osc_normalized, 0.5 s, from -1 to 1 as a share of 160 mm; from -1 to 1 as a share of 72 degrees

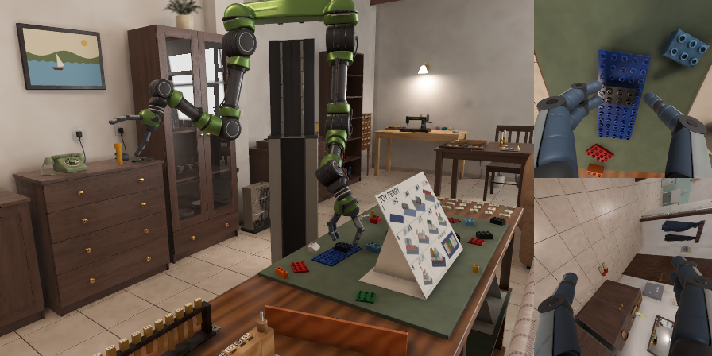R 468 -593 1216, 61 -60 -52, 36 -38 85, 126, tips 0 -75 146, 12 74 147, -12 74 147. L 538 222 861, -2 -2 -100, 54 84 -2, 58, tips 0 38 145, 12 -37 146, -12 -37 146. Base. Camera 1843 134 1350, -97 -14 -20, -13 99 -3

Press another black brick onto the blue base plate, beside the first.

[0.000, 0.003, 0.002, 0.000, 0.000, 0.000, -1.00, 0.000, 0.000, 0.000, 0.000, 0.000, 0.000, 0.000, 0.000, 0.000, -0.445, 0.566, 0.003, -0.014, 0.008, 0.219, 0.06, 0.000, 0.000, 0.000, 0.000, 0.000, 0.000, 0.000, 0.000, 0.000, 0.000, 0.000, 0.000]
